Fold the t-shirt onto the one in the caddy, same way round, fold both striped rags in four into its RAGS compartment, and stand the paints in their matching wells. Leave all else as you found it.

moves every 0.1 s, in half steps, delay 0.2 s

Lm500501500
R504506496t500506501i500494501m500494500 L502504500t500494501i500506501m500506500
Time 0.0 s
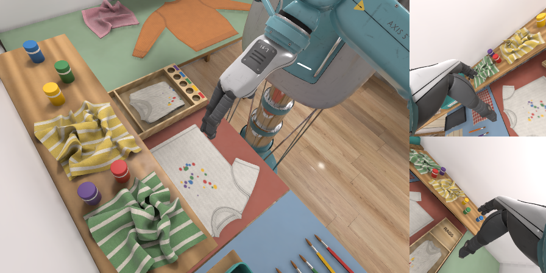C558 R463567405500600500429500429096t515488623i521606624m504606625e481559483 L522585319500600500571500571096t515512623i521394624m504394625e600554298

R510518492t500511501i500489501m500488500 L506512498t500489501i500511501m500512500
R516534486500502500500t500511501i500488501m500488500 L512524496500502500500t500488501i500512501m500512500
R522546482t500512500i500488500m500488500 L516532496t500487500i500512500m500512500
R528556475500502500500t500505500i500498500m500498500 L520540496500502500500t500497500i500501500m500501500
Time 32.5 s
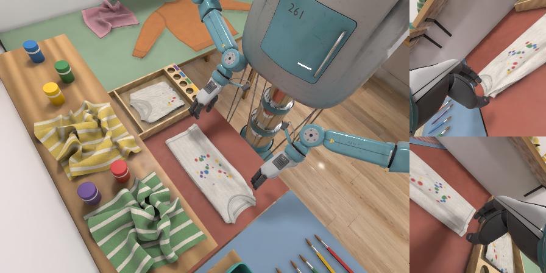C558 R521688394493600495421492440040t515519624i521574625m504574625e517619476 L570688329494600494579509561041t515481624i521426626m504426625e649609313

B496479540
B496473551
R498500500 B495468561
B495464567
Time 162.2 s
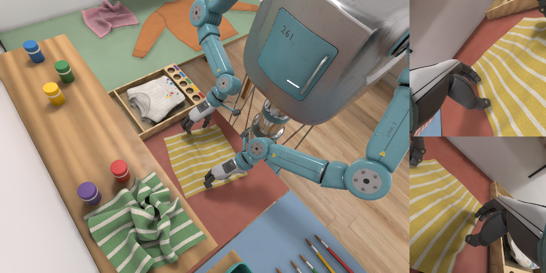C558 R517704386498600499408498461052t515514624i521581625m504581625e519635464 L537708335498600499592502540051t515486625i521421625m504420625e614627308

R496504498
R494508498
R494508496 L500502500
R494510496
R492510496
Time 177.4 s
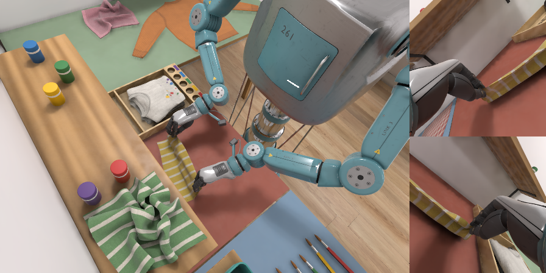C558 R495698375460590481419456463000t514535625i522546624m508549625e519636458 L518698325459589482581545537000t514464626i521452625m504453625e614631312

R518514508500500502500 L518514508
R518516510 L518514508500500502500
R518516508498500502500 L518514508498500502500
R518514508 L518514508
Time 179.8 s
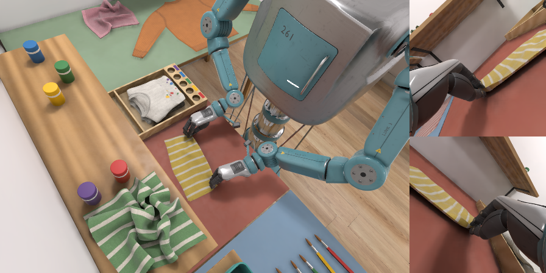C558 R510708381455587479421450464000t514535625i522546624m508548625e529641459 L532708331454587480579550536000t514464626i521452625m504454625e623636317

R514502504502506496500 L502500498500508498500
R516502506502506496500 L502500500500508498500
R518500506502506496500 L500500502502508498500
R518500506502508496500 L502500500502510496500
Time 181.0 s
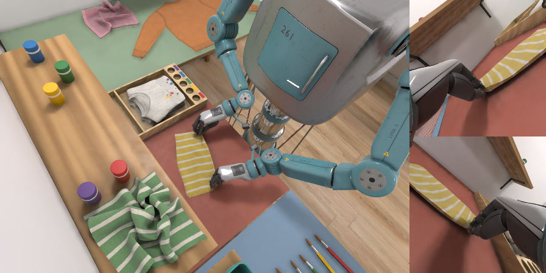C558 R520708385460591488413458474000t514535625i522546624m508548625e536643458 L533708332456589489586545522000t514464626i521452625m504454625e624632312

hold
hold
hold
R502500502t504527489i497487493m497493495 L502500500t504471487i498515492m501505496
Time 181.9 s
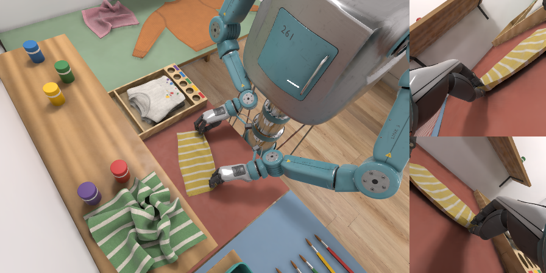C558 R522708386460591489412459476003t514537623i522554626m505556625e538644458 L534708332457590491588544519004t515463624i521445626m505443626e625631310

R506500502t500491499i499506499m500504499 L506502500t500510499i500493499
R506502502t500493500 L506502502t500508500
R506500502 L506502502t500508500
R506500502t500494500 L506502502t500508500
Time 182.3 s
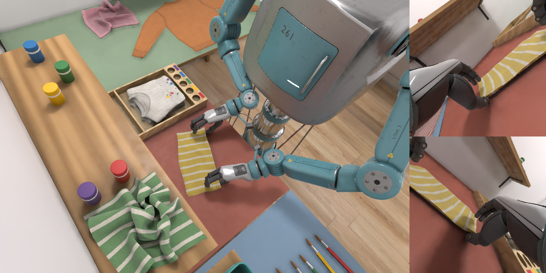C558 R523707386460591489412459476049t515516624i521580625m504580625e538644458 L535707332457590491588544519048t515483624i521420625m504420625e626631310

R506500502 L506502502
L506502502
L506502502
R502502500 Lt499505501
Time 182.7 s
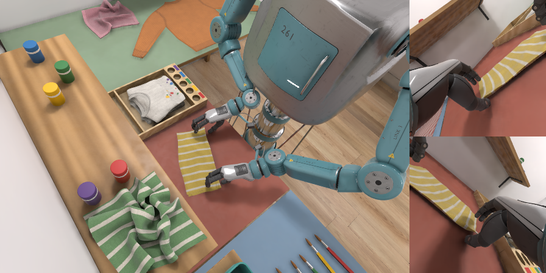C558 R524707386460591489412459476053t515513624i521580625m504580625e539644459 L535707332457590491588544519053t515487624i521420625m504419625e627631309

hold
hold
R502494502502498496500t499498501 L504498500500500496500t500504500
R502486502504494492500 L506490500502498492500
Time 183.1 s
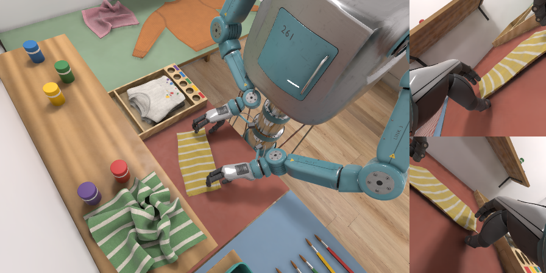C558 R525707386460591489412459476053t515512624i521580625m504580625e539644459 L536706332457590491588544519054t515488624i521420625m504419625e627631309

R502478500504492488500t500501500e472492515 L506480500502496490500t500502500
R502474500506492484500t500503500 L506474500502496488500t500497500
R500470502506490482500 L506472502504494484500t500495500
R498470500506486482500 L506472504506490484500e486480480
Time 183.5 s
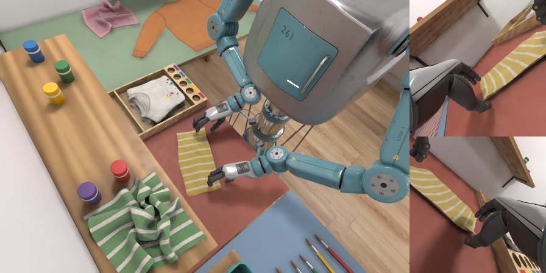C558 R526704386468594490410466471054t515511624i521580625m504580625e536643461 L537703332462592491590539521057t515492624i521420625m504419625e628629307

R496472498506480486500t500501500 L506474508506482486500
R494474498506476490500 L504474508506476488500
R490476498506472494500 L502476512506474490500
R486476496504472494500 L500478512506472490500
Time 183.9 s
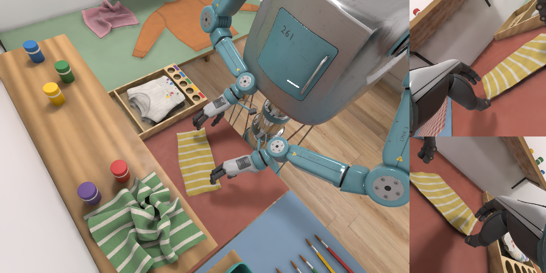C558 R526698386480598492411478459052t515513625i521580625m504580625e529640465 L539698333474596491591528532053t515487624i521420625m504419625e626626304

R480478494504472494500 L498478512506472490500
R476480492506472494500 L496480514506472490500
R474482491506472492500 L496482516506472490500
R470482491504472492500e450462507 L494482518506472490500
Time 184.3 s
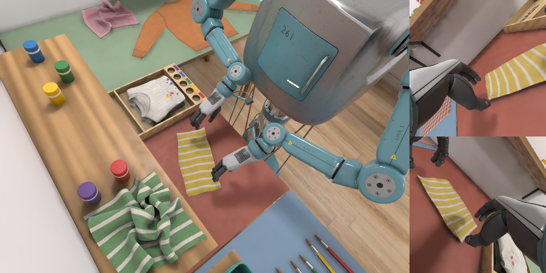C558 R522693385486599492421484441052t515513624i521580625m504580625e520635470 L540693336483598491584519551053t515487624i521420625m504419625e623628306

R468484491504476494500 L494484516504474490500
R470488491504478494500 L494488516504478492500e470510523
R476492492502482496500 L494492512504482494500
R482496494502488498500 L494494510502488496500
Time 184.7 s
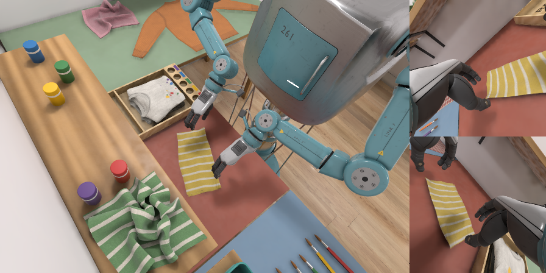C558 R517689383493599493433490426052t515513624i521580625m504580625e511627471 L539690340492599493573511567053t515487624i521420625m504419625e617631312

R490498496502494498500 L496498506500494498500
hold
R500500500
hold
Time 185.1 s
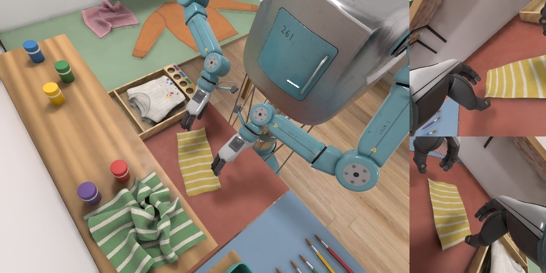C558 R513688382495600494439492421052t515513624i521580625m504580625e506623472 L538689342495600494568508573053t515487624i521420625m504419625e614633315

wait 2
R496500494500496500500 L502500504502498500500
R490500488500490498500 L504500508502494502500
R484500480500486496500 L506500514502490502500
R480500476500482496500 L508500518504488502500
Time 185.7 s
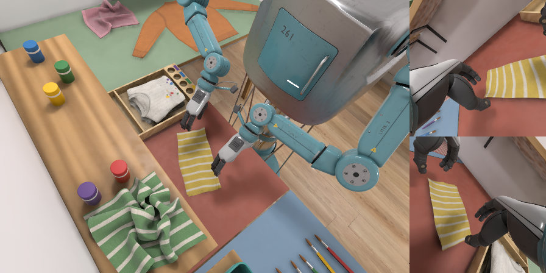C558 R513688382495600494440492420052t515513624i521580625m504580625e506623471 L538689342495600494568508573053t515487624i521420625m504419625e614633315

R479500472500478496500 L506500520506486502500
R479502470502478494500 L506500522506484502500
R479502468502476494500 L506502522504484502500
R481502468500476494500 L504502520504484504500
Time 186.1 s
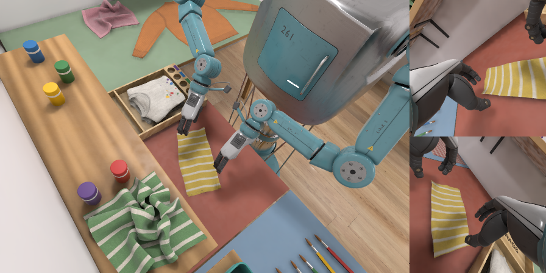C558 R509688377499600494451494413052t515513624i521580625m504580625e502620469 L540689345493600497561507579053t515487624i521420625m504419625e614635319

R481502470500476494500 L504502518504484504500
R485502472502476494500 L502502518506484504500
R487502472502476494500 L500504518506484502500
R489504474500476494500e473466459 L496504516504484502500e488506518
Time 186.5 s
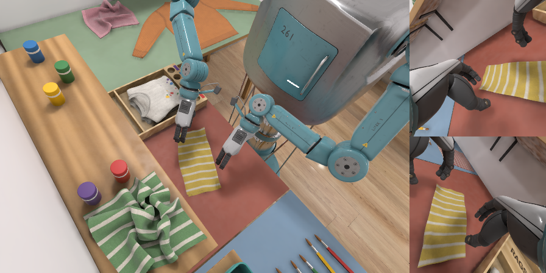C558 R505689370504600495467497406052t515513624i521580625m504580625e497615463 L541689350491600499551505586053t515487624i521420625m504419625e614638324

R490504478500476494500e473462457 L496504514504484502500
R492504478502476494500e477462452 L494504514504486504500
R496504480502476494500 L494504512506484504500
R500504482502476494500 L492504512506484502500
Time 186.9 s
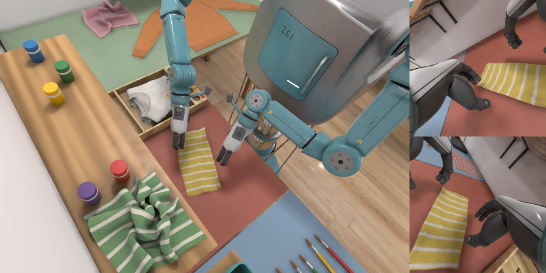C558 R503690365509600497484498401052t515513624i521580625m504580625e492609454 L540690353489599502540503591053t515487624i521420625m504419625e612639329

R502504484502476494500 L490504512504484502500
R502506484500476496500e495468448 L488506510502484502500
R504508484500478498500e507504472 L484508508500484502500
R510512484500476498500e518534490 L480510508498484504500
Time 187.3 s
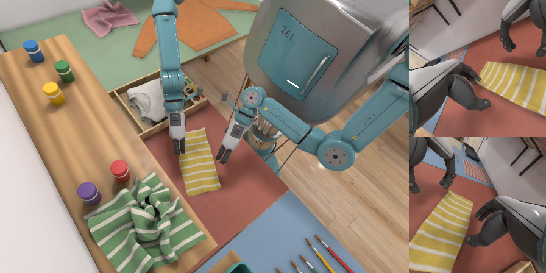C558 R503691361514599500502500400052t515513624i521580625m504580625e488600442 L538691356487599504529500596053t515487624i521420625m504419625e610641334

R514514482500474496500e522544490 L476514508498484504500
R514516482500474496500 L476518506500484502500
R514520482500474498500 L476520504500484502500
R512522484498476498500 L478520504500484502500
